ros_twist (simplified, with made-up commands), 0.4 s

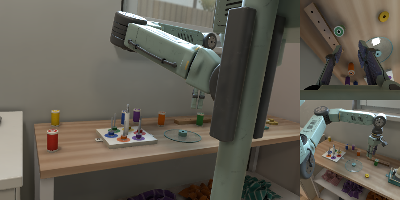R 627 -213 106, 2 2 -100, -90 43 -1, 42. Base. Camera -125 406 280, 87 -47 -18, -46 -88 9

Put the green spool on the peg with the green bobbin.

twist: {linear: {x: 0.026, y: -0.091, z: -0.036}, angular: {x: -0.02, y: 0.06, z: 0.18}}
gripper: {position: 0.042}
cmd_vel: {linear: {x: 0.000, y: 0.000}, angular: {z: 0.000}}
